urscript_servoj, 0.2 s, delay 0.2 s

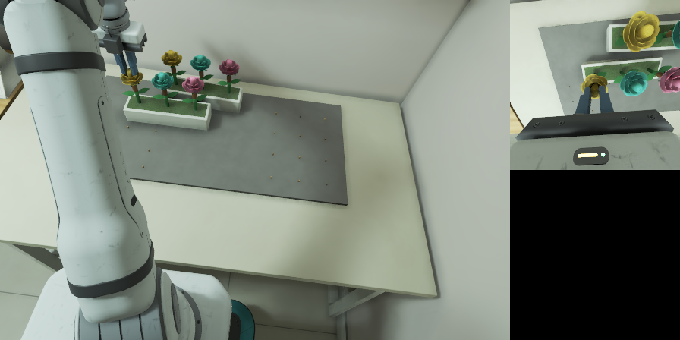R joints -19 36 86 0 58 19, 628 200 178, 0 0 -100, 0 -100 0, 15. Torso joints 495. Base. Camera 13 -130 738, 54 -2 -84, 9 -99 8
servoj([-0.3399, 0.6320, 1.4966, -0.0014, 1.0093, 0.3391])
rq_move(221)
set_torso([0.495])
set_base([0.000, 0.000, 0.0000])

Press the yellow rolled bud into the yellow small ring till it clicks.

servoj([-0.3398, 0.6343, 1.4942, -0.0013, 1.0099, 0.3389])
rq_move(194)
